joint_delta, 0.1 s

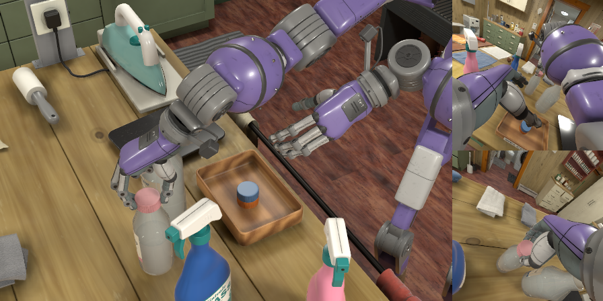R joints 92 19 -31 39 7 -81 51, 706 -349 172, 0 0 -100, 65 -76 0, 35, tips 14 23 124, 24 72 125, 6 73 125, -10 43 56. L joints 97 9 -88 108 20 -67 139, 471 -224 231, 14 -81 -57, -98 -17 0, 87, tips 15 4 125, 21 -98 125, 4 -98 125, -12 -99 122. Torso joints 477. Camera 1203 179 917, -60 -44 -67, -58 81 -2

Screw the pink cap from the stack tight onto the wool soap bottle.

R502518509548522475448485t506539484i498479493m499479492r500500500 L500500500502500498500501t500500500i500500500m500500500r500499500
